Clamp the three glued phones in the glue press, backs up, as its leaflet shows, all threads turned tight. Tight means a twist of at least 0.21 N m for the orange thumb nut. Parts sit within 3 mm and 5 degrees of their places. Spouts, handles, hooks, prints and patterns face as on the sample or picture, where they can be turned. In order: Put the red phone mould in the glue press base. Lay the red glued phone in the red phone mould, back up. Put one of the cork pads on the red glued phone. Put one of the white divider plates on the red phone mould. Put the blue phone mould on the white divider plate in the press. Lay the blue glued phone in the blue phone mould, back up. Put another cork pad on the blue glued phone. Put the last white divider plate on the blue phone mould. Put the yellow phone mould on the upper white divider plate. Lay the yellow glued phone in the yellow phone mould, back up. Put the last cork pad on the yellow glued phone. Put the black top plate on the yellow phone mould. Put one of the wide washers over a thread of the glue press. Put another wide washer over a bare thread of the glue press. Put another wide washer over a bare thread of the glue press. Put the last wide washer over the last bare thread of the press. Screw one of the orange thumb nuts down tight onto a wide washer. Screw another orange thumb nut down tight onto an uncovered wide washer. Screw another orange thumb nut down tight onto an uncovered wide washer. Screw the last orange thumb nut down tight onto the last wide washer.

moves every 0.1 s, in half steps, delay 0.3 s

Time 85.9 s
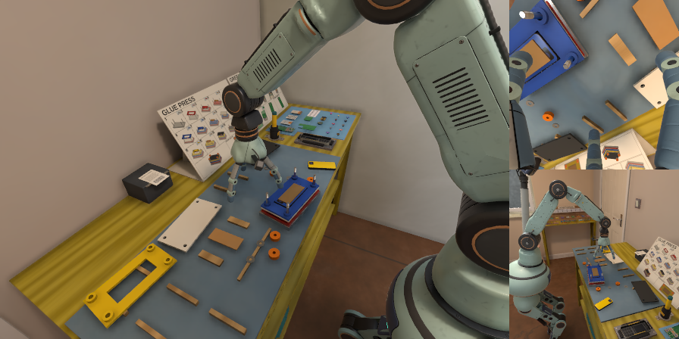C535 R487609385503600500400503507142t500417646i572541646m428542646e540497343

R408522472500448502500
R419520477500458502500
R433520480500470502500
R450520484501482502500
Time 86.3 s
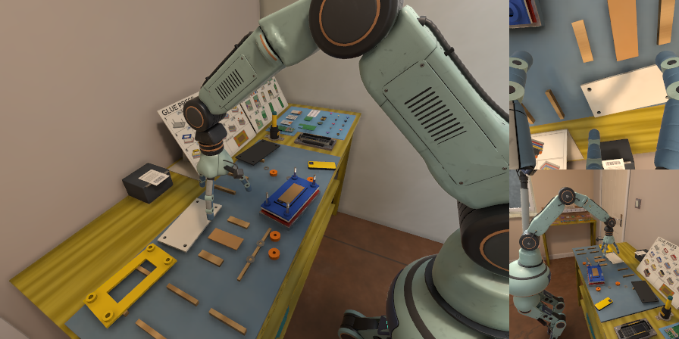C535 R468613379501600500407501465142t500417646i572541646m428542646e531505343

R465518490501490502500
R484510496500496502500
R496504499
hold
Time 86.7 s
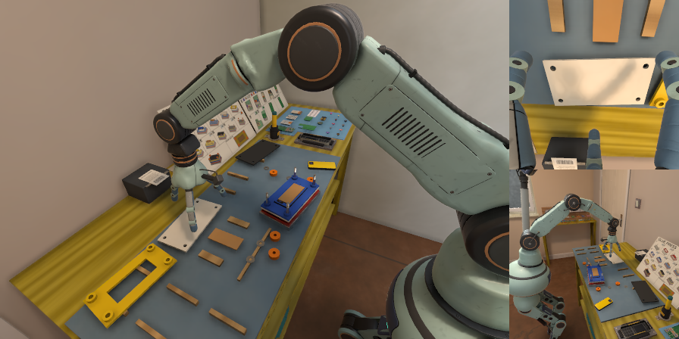C535 R452618375501600501418501442142t500417646i572541646m428542646e520516342

hold
R500514500
R500528500
R502538500
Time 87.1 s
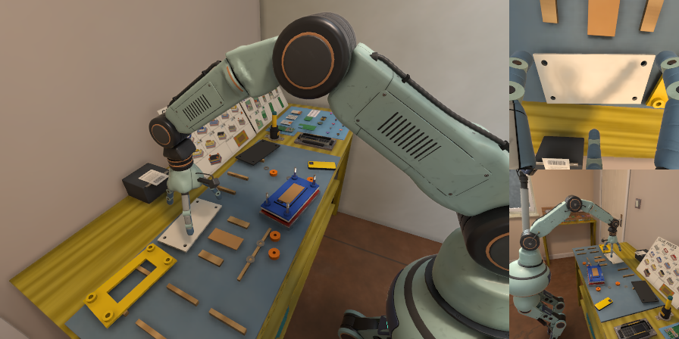C535 R451619374500600500419500441142t500417646i572541646m428542646e520516342

R502540500
R500542500
R500540500
R500532500
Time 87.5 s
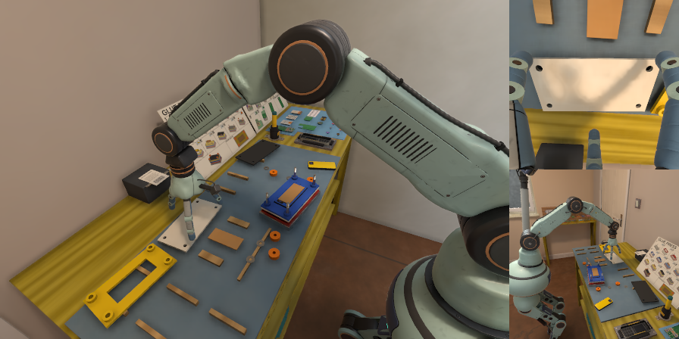C535 R451625374500600500419500442142t500417646i572541646m428542646e519518343

R500524500
R500512500
hold
hold
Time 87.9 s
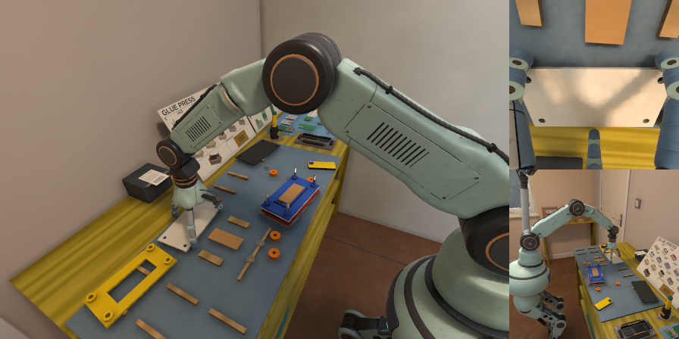C535 R451633374500600500419500442142t500417646i572541646m428542646e516522344

Rt500506500i495498500m506496500
Rt500513500i490495500m511493500
Rt500512500i489494500m510494500
Rt500500501i497498502m501499501
Rt500501502i495498503m506496504
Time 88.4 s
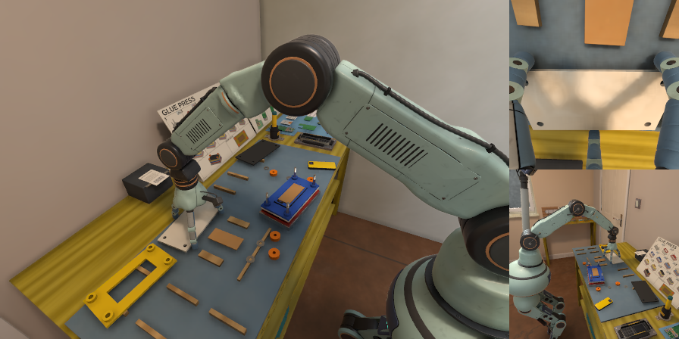C535 R451634374500600500419500442138t500423647i567539646m434538647e516523344

Rt500502502i494498503m509495504
Rt500506501i492497502m511494503
Ri492496502m509495502
Rm509495502
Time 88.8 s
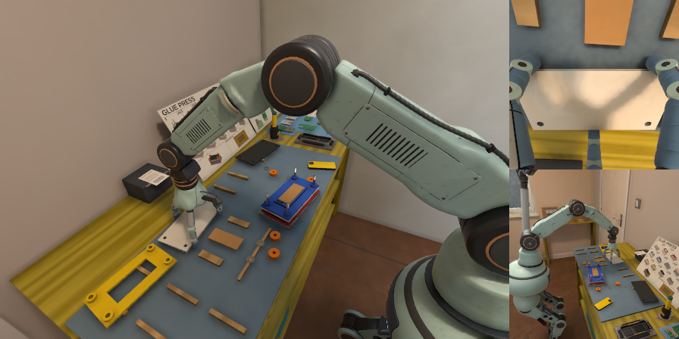C535 R451634374500600500419500442132t500426648i563535648m435537648e516523344

hold
Ri493499501m510494502
R500498500
R500482500
R504462501
R519444505
R541434510500502500500
